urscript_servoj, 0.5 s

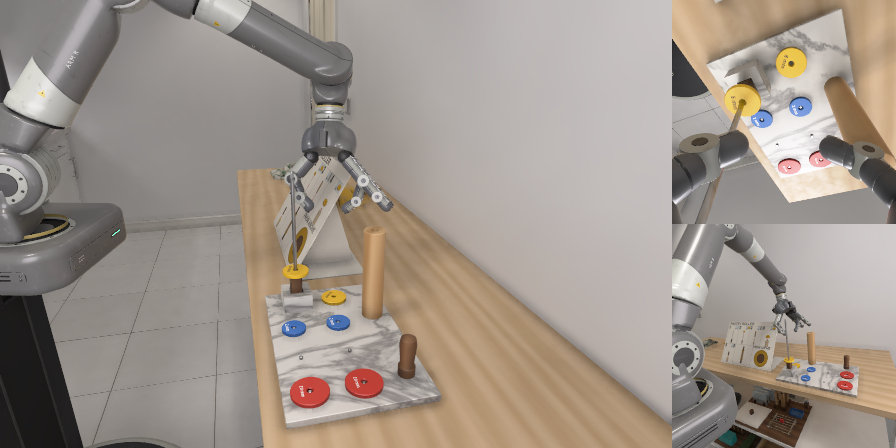R joints -20 28 -2 89 -36 81 9, 610 116 227, -2 -24 -97, 99 -16 2, 57, tips 0 -41 164, 30 123 159, 0 40 167, -30 124 158. Torso joints 795. Camera 649 -740 516, -2 93 -35, 100 2 0
servoj([-0.3464, 0.4932, -0.0414, 1.5588, -0.6201, 1.4123, 0.1542])
rq_move(159)
set_thumb([0.000, -0.041, 0.164])
set_index([0.030, 0.123, 0.159])
set_middle([0.000, 0.040, 0.167])
set_ring([-0.030, 0.124, 0.158])
set_torso([0.795])

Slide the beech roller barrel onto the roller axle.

servoj([-0.1503, 0.6170, -0.0634, 1.3205, -0.4045, 1.4484, 0.1533])
rq_move(160)
set_index([0.030, 0.125, 0.157])
